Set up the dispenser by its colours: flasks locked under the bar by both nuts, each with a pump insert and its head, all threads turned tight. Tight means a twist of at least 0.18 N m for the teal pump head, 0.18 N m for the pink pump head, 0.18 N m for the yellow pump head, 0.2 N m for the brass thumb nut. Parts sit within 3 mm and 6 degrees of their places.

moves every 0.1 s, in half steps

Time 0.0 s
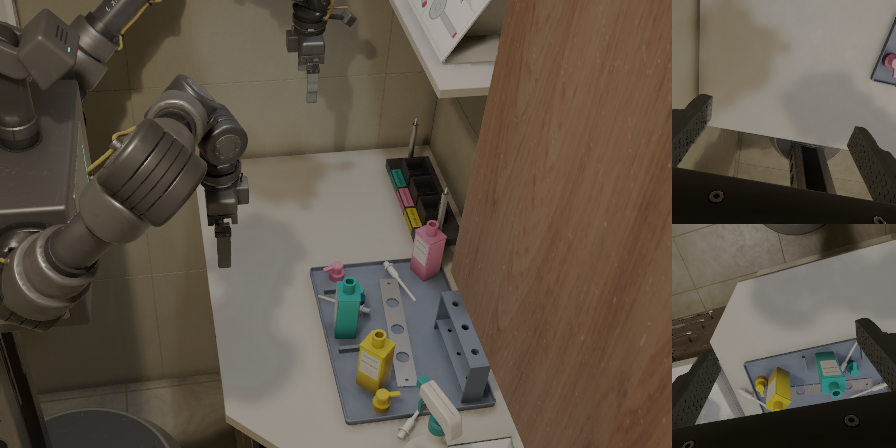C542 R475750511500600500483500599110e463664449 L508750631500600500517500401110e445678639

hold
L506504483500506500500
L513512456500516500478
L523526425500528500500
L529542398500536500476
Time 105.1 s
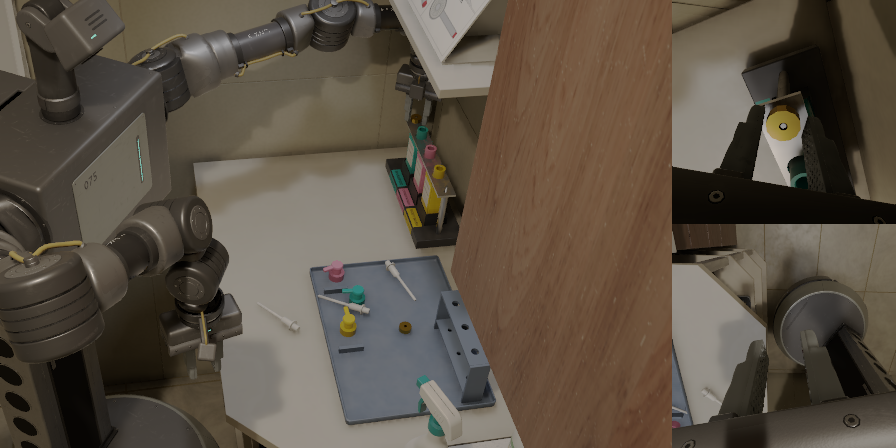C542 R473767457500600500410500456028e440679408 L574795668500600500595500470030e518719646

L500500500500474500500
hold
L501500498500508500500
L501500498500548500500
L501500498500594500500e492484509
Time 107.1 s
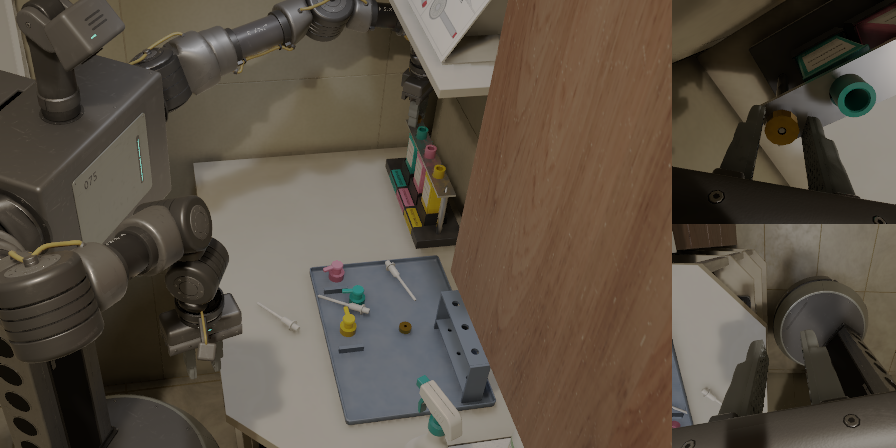C542 R473767457500600500410500456028e440679408 L574795668500600500449500414032e516715648

L500500500500382500500
L500500500500380500500
L498500499500380500500e504508493
L498500499500382500500e501502494
L500498500500382500500e501498498
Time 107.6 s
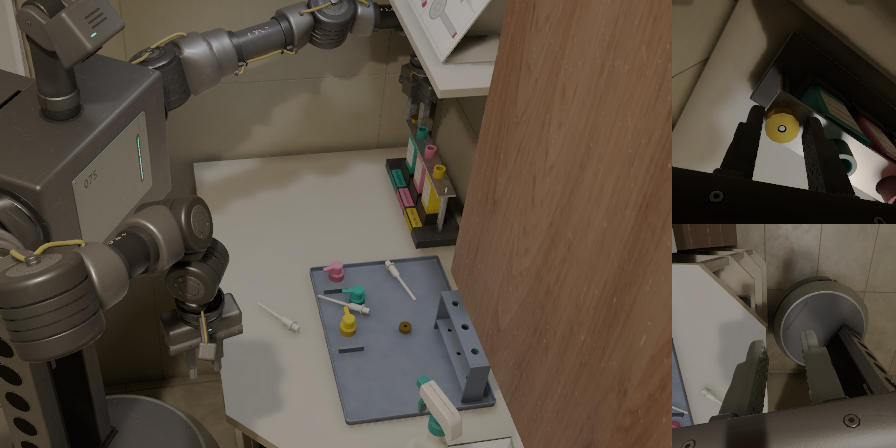C542 R473768457500600500410500456028e440679408 L574795668500600500562500422032e517718647

L500498500500382500500
L501498498500390500468
L500502500500432500500
L500500500500474500500
hold
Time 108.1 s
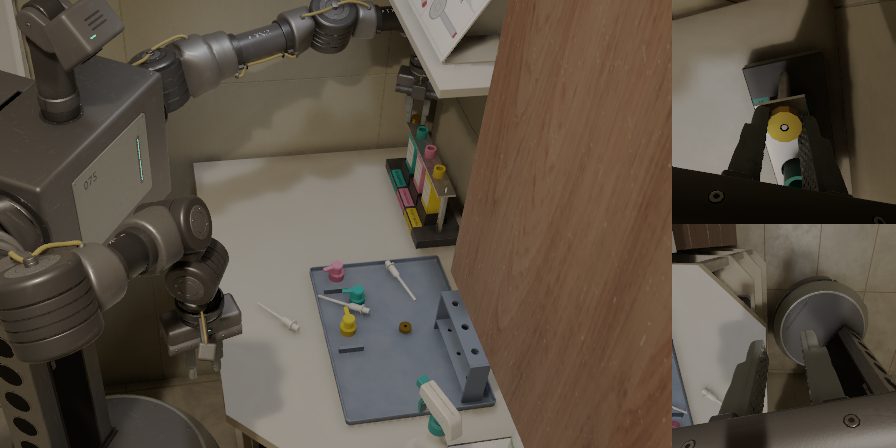C542 R473767457500600500410500456028e440679408 L573795668499600500597501475025e518720645

hold
hold
L502498501500550500500
L502498501500598500500e491482515
L503498499498618499500
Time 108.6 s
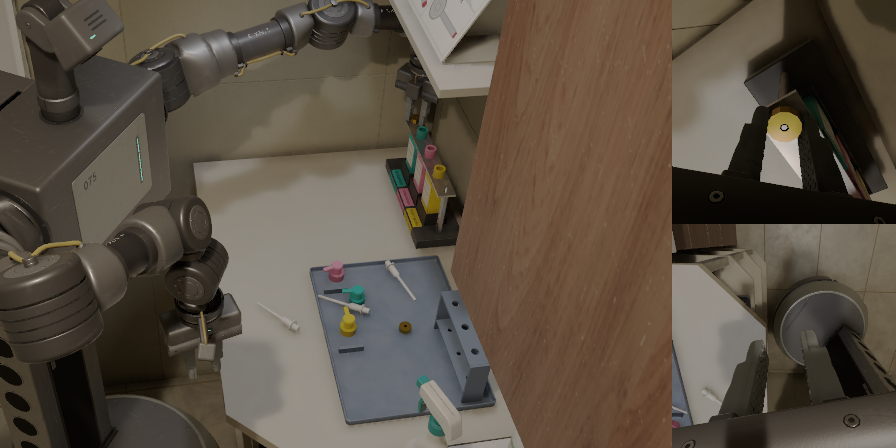C542 R473767457500600500410500456028e440679408 L573795668499600500577500436025e518718646

L503498499498622499500
L503498499500620500500
L504498498500622500500
L504500498498622499500
L504500498498620499500
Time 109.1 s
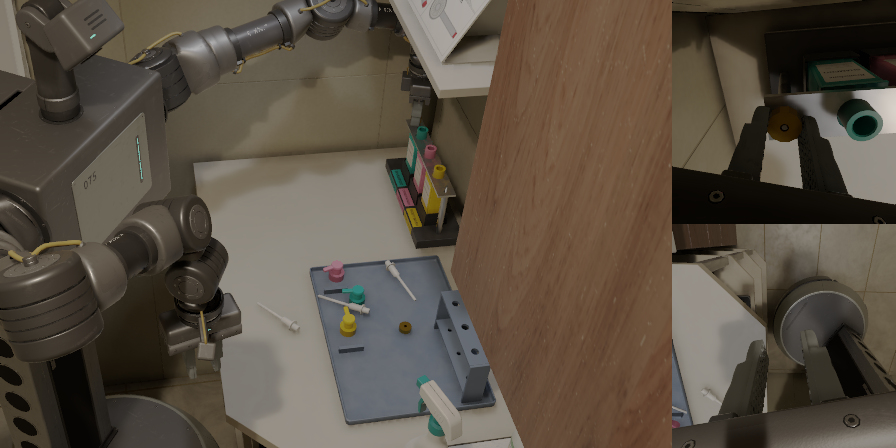C542 R473767457500600500410500456028e440679408 L573795669499600500478500403025e516715648

L504500498498620499500e499498502
L503500495498612499510
L503500495498572499507e500504500
L502498497500528500500
hold
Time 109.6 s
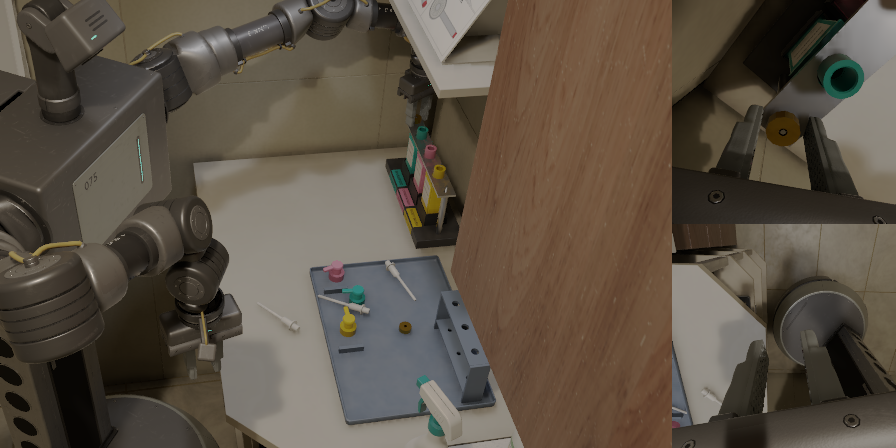C542 R473767457500600500410500456028e440679408 L574795668500600501423500436035e516714648

L498498499500492500500
L498500499498452499500
L500500500500408500500
L500502500500386500500
L500502500500382500500
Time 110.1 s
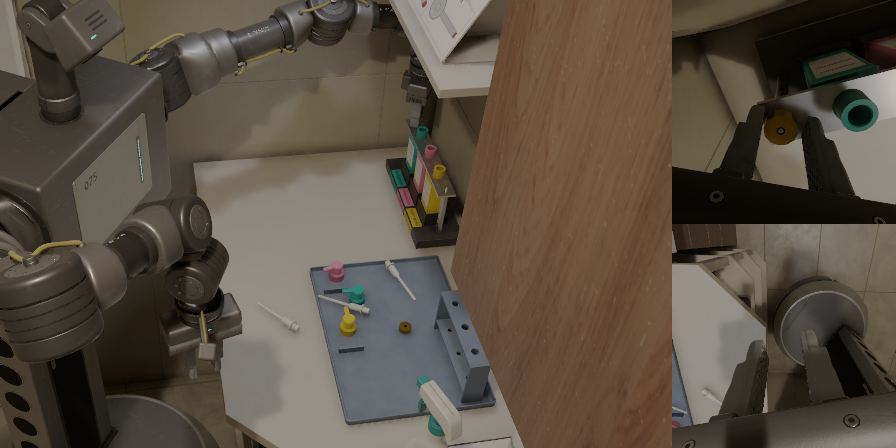C542 R473767457500600500410500456028e440679408 L574795668500600500469500405032e517717647

L499500502500380500500e504508498
L498498499500380500500
L498498499500382500500e501500498
L500500500500382500500e500496500
L501500498500382500500
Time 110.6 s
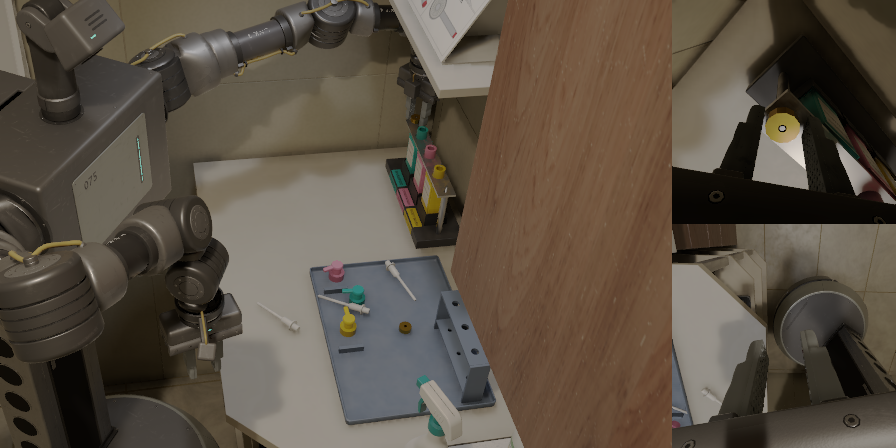C542 R473767457500600500410500456028e440679408 L574795668500600500578500437032e517718646

L499500497500388500468
L500500500500430500500
hold
hold
L502498501501508498500
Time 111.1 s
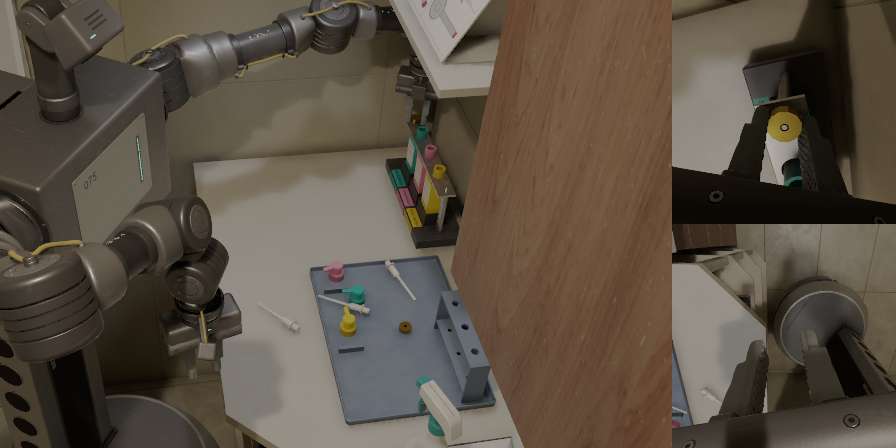C542 R473767457500600500410500456028e440679408 L573795668499600500597501474025e519720645

L502498501501548498500
L502500501498594499500e492484509
L503500499498616499500
L503500499500620500500
L503500499500620500500
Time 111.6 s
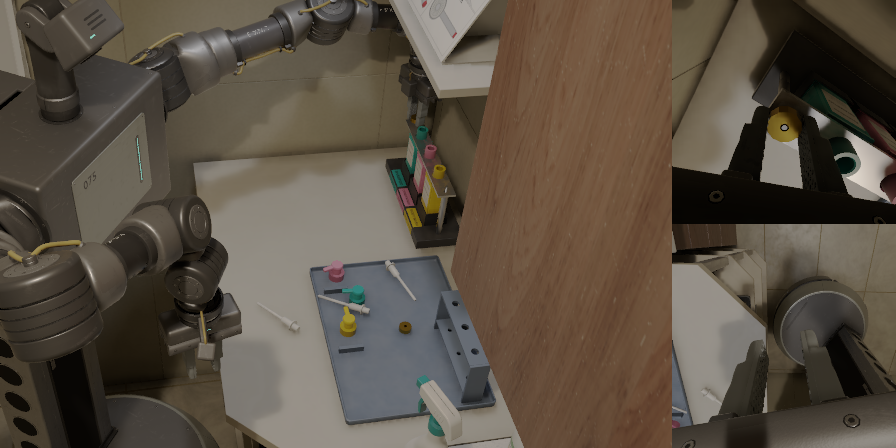C542 R473767457500600500410500456028e440679408 L573795668500600500552500414025e517717647

L504500498500620500500
L504500498500620500500
L504500498500622500500
L504500498500620500500e501500498
L503500495500614500510
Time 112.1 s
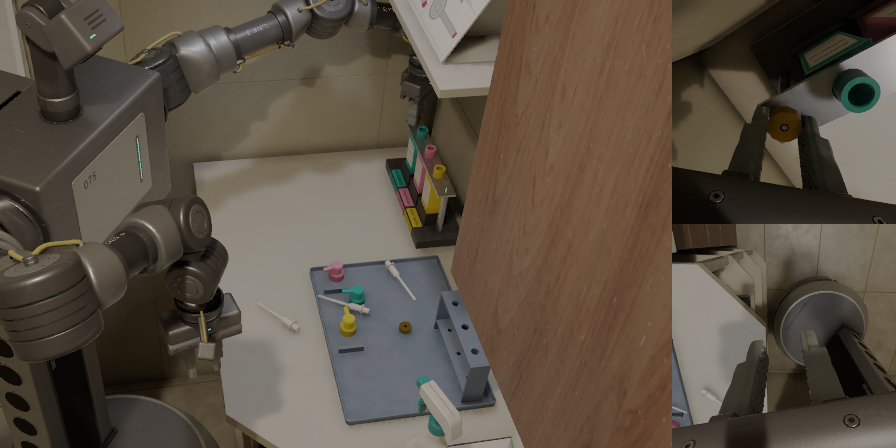C542 R473767457500600500410500456028e440679408 L573795669500600501439500421025e516714648

L503500495498572499507
L503500495498528499500
hold
L499500497500492500500
L498498499500452500500
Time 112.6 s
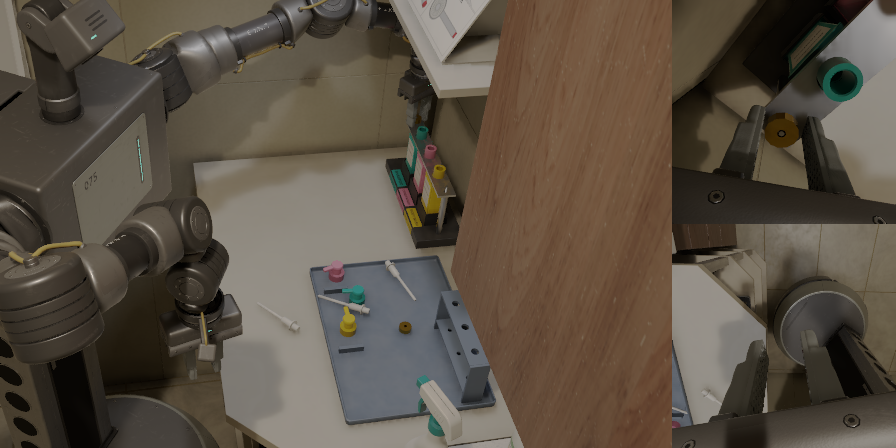C542 R473767457500600500410500456028e440679408 L574795668500600500428500431032e515714648

L499500502500408500500
L499500502500386500500
L500500500499382502500
L500500500499382502500
L498500499500382500500e501506498
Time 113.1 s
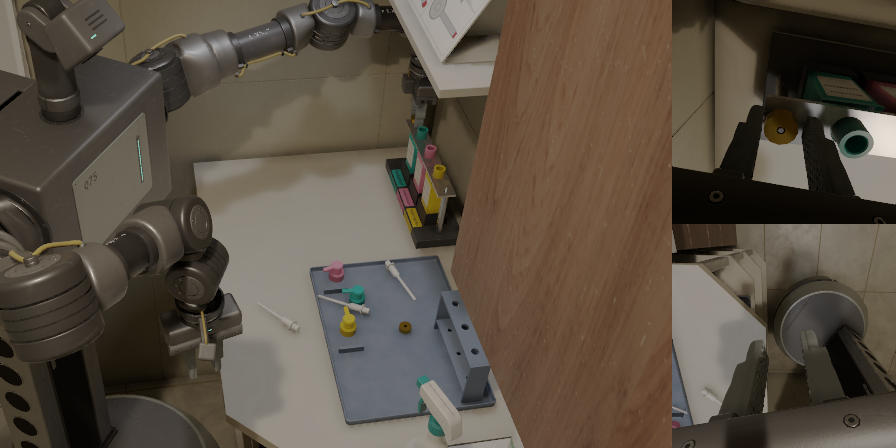C542 R473767457500600500410500456028e440679408 L574795668500600500523500403032e518719646

L498500499500380500500e496498507
L499498502500382500500e500498504
L500498500500380500500
L501500498500390500468
L501500498500430500500
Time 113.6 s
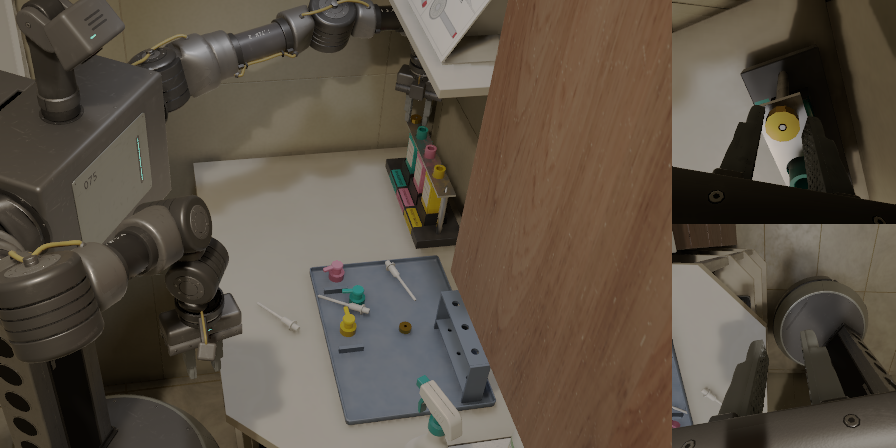C542 R473767457500600500410500456028e440679408 L574795668500600500596500470032e518720645

L500500500500474500500
hold
hold
hold
L503500499500508500500
